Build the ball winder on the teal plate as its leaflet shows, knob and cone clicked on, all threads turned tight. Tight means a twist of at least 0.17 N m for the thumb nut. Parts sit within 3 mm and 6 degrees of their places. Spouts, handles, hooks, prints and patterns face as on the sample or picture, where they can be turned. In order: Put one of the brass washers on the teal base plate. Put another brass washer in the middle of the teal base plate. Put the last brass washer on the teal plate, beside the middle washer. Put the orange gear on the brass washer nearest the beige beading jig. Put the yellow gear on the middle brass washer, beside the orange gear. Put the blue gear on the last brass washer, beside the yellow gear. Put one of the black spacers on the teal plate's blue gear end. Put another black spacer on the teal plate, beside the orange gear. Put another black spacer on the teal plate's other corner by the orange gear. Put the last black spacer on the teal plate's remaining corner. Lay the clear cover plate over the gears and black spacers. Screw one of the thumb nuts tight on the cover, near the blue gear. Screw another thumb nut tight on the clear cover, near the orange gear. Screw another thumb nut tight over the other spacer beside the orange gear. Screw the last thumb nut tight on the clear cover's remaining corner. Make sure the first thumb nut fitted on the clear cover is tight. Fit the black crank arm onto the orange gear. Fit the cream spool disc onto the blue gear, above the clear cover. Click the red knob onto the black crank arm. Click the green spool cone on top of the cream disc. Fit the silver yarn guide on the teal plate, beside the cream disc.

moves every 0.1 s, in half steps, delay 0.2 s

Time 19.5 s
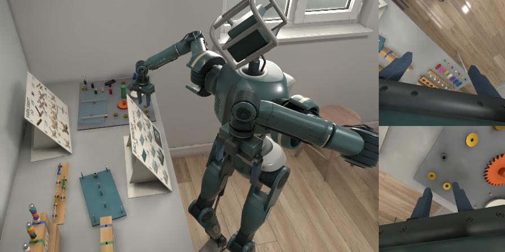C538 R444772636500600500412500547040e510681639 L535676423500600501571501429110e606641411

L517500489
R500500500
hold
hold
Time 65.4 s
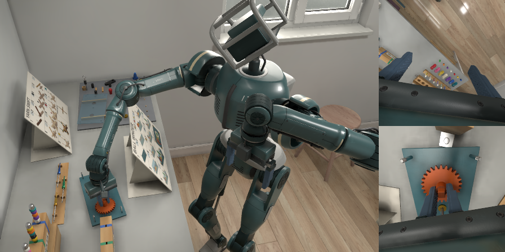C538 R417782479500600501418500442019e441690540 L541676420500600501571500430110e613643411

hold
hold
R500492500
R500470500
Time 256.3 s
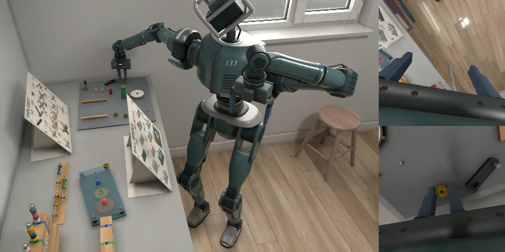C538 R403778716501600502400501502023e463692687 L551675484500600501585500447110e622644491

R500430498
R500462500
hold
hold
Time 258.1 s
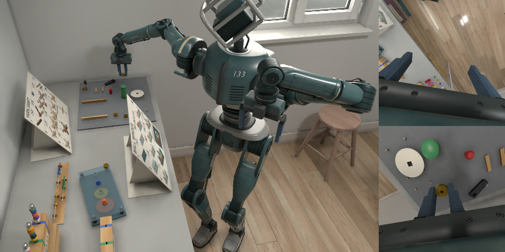C538 R409760693501600501400501502023e473679669 L557675460500600501585500447110e627644470

B532537499
B531535499
B529532499
R500500500 B525529500
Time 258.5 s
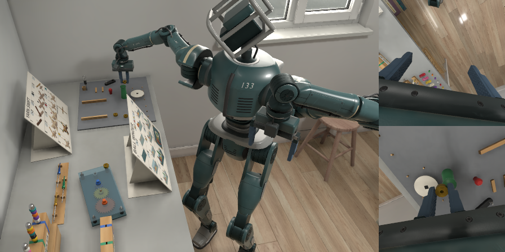C538 R414760673501600501400501502023e478679649 L562675440500600501585500447110e632644450

B521525500
B517520500
B513514500
B508508500
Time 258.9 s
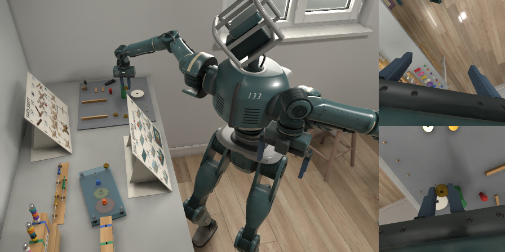C538 R418760658501600501400500502023e482679633 L566676425500600501585500447110e636644434

hold
hold
R494480485500492500500 B500500500
R488460461500482500500
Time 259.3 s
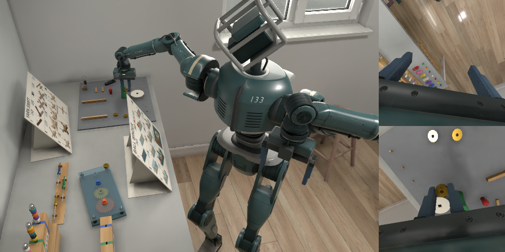C538 R419760654501600501400501502023e484679628 L566676421500600501585500447110e637644428

R480458430500474500500
R472470409500470500500
R467482398500468500500
R466488394500468500500e474492490
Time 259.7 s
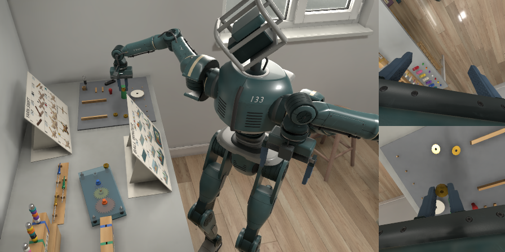C538 R416754644500600501401500489023e484674628 L566676421500600501585500447110e637644429

R468492392498468500500e470500488
R470492393498468500500e468504487
R476494392500468500500
R482494390500468500500
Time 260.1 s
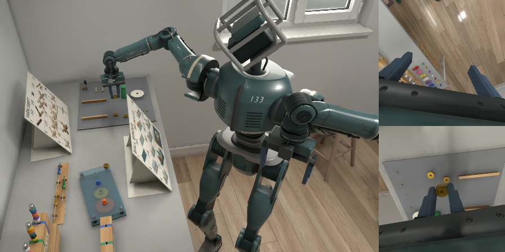C538 R408751622500600501406501466023e479672626 L566675421500600501585500447110e637644429

R487494389500468500500
R494494390500468500500
R502494389498468500500e469508482
R508494390498468500500e467514481
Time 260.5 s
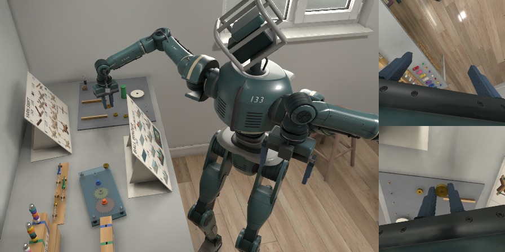C538 R404750599500600502416501445023e472671622 L566675421500600501585500447110e637644429

R514494391500468500500
R520494390500468500500
R526496391500468498500
R531494392500468498500
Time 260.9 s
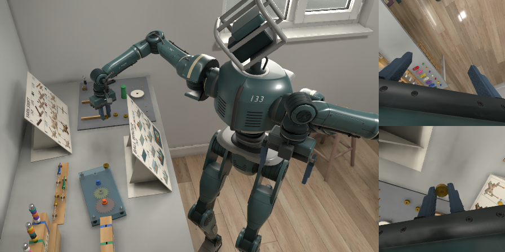C538 R406749575500600501432501427023e464673617 L566675421500600501585500447110e637644428

R533494394498468500500
R533494394498468500500
R533494394500468500500
R532494392500468500500
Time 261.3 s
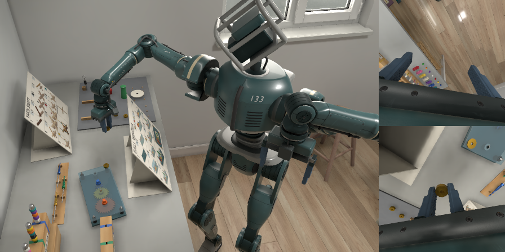C538 R412748553500600501450501413023e456674611 L566675421500600501585500447110e637644428

R532494392500468500500
R532494392498468500500
R533494394498468500500
R533494394500468500500
